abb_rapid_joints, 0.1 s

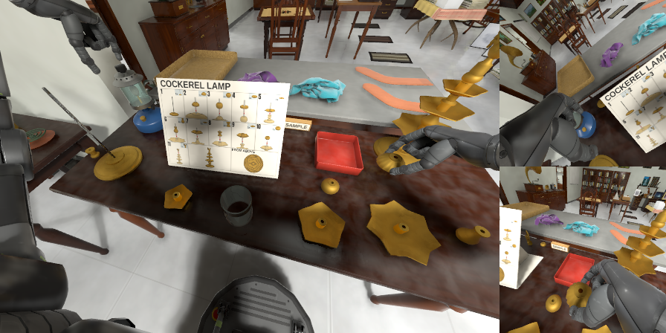R joints 106 80 -84 123 84 -54 61, 487 -249 184, 4 50 -87, 100 -7 0, 30, tips 16 15 124, 15 76 125, 6 45 63, -10 43 56, -22 42 51. L joints 101 56 -35 72 63 -104 2, 560 480 343, 0 0 -100, -100 0 0, 44, tips 15 -6 125, 15 -88 126, 6 -44 74, -10 -40 66, -22 -39 60. Torso joints 163. Base. Camera 172 18 494, 60 16 -78, 21 -98 -4
T_ROB_R: MoveAbsJ [105.6,79.9,-83.7,122.9,83.7,-53.9,61.3], vmax, fine, tool0;
T_ROB_R: g_MoveTo 29.9;
T_ROB_R: Set_thumb [16.4,15.4,124.4];
T_ROB_R: Set_index [15.4,75.6,125.3];
T_ROB_R: Set_middle [6.1,45.0,62.5];
T_ROB_R: Set_ring [-10.5,43.2,55.8];
T_ROB_R: Set_little [-21.9,41.6,50.9];
T_ROB_L: MoveAbsJ [101.4,56.2,-34.9,71.6,63.3,-104.3,2.4], vmax, fine, tool0;
T_ROB_L: g_MoveTo 44.4;
T_ROB_L: Set_thumb [15.2,-6.3,124.8];
T_ROB_L: Set_index [15.3,-87.7,125.8];
T_ROB_L: Set_middle [5.9,-43.7,74.1];
T_ROB_L: Set_ring [-9.8,-40.4,66.0];
T_ROB_L: Set_little [-21.5,-39.1,59.8];
Set_torso [162.6];
Set_base [0.0,0.0,0.0];

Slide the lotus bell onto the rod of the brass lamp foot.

T_ROB_R: MoveAbsJ [107.9,72.4,-80.8,126.3,80.8,-59.5,71.7], vmax, fine, tool0;
T_ROB_R: g_MoveTo 14.5;
T_ROB_R: Set_thumb [19.1,42.4,118.3];
T_ROB_R: Set_index [18.4,48.9,118.3];
T_ROB_R: Set_middle [6.1,45.0,62.4];
T_ROB_R: Set_ring [-10.7,43.5,55.5];
T_ROB_R: Set_little [-21.3,40.9,51.0];
T_ROB_L: MoveAbsJ [101.2,56.2,-34.9,71.6,63.3,-104.2,2.3], vmax, fine, tool0;
T_ROB_L: g_MoveTo 44.8;
T_ROB_L: Set_thumb [15.3,-6.0,124.8];
T_ROB_L: Set_index [15.3,-87.9,125.8];
T_ROB_L: Set_middle [5.9,-43.7,74.2];
T_ROB_L: Set_ring [-9.9,-40.8,65.2];
T_ROB_L: Set_little [-21.3,-39.1,59.8];
